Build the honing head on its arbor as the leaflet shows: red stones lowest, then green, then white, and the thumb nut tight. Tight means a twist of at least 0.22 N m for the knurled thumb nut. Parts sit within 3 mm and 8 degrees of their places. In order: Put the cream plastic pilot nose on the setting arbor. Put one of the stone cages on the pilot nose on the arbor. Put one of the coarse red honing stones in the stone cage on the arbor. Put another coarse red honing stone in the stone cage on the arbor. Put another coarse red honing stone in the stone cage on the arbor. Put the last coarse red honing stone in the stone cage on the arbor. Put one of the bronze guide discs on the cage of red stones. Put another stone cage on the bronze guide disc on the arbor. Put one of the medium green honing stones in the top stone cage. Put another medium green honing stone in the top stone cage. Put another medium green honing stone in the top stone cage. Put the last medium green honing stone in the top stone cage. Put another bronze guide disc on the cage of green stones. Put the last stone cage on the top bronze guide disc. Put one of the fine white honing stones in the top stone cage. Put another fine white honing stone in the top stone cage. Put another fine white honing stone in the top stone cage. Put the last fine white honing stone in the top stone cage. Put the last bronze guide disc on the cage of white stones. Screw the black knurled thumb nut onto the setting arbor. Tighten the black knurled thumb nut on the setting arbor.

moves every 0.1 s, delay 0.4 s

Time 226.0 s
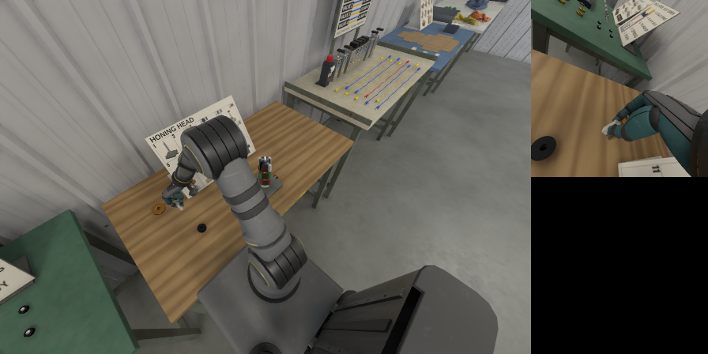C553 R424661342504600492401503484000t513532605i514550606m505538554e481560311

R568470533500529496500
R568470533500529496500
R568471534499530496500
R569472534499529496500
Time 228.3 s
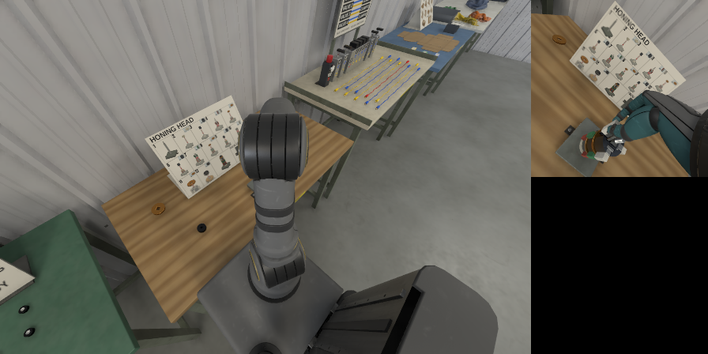C553 R495637376506599486429514569000t514532605i514550606m505538554e504549299

R498502502
R498501503501500501500
R499501501503500503500
R501502499505500505500
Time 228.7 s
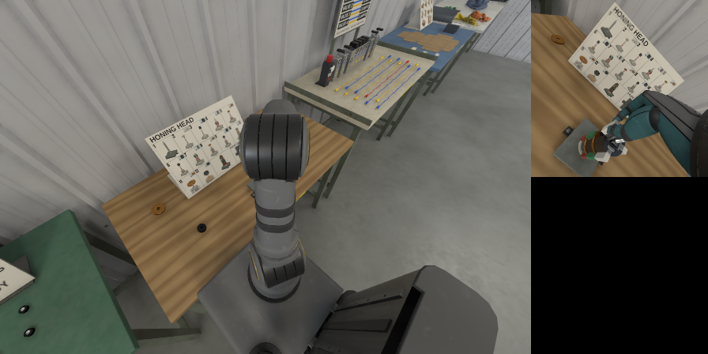C553 R495638376504599489429511569000t514532605i514550606m505538554e505549299

R504503497507500507500
R505504496508500507500
R504503497506500505500
R502501499503500503500
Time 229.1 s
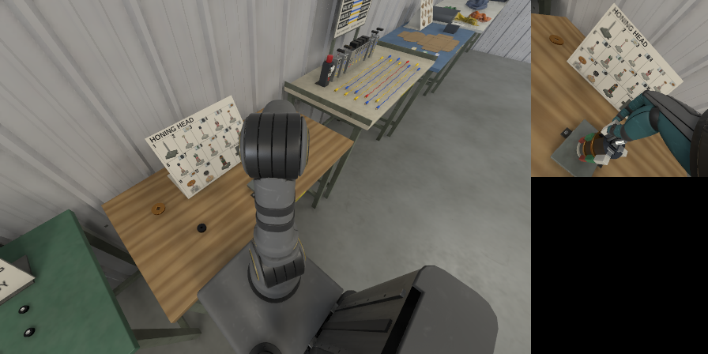C553 R495639377502600491428508569000t514532605i514550606m505538554e505549300

hold
hold
hold
R500506500
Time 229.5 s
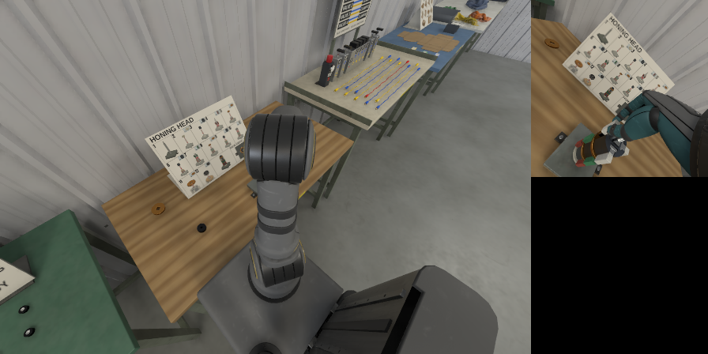C553 R496640376495600499428497569000t514532605i514550606m505538554e506549298

R500512500
R499518500500499500500
R499520500
R499517500
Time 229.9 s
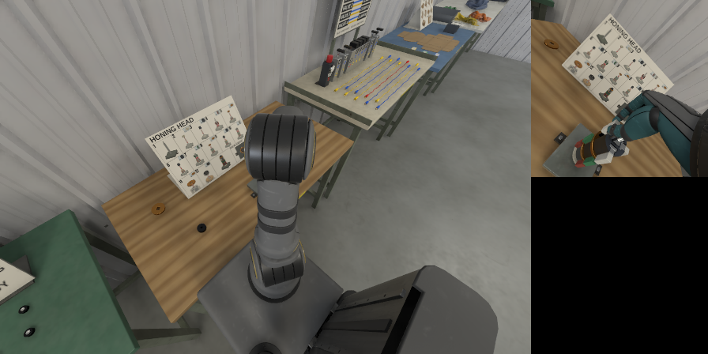C553 R496640376494600499428497569000t514532605i514550606m505538554e506549298

R500512500
R500506500
hold
hold
